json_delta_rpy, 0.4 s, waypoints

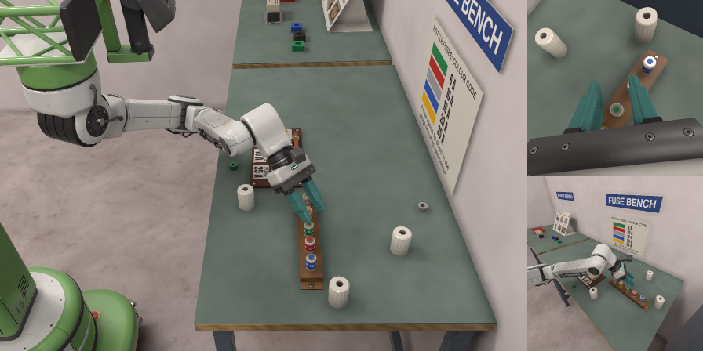R 817 -76 114, 46 -51 -72, -75 -66 -1, 36. Base. Camera 722 -827 871, -1 76 -65, 100 -2 -4

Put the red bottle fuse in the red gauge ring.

{"arm": {"position": {"x": -4.3, "y": -35.2, "z": -25.5}, "rotation": {"roll": -0.1, "pitch": 0.9, "yaw": -8.7}}}
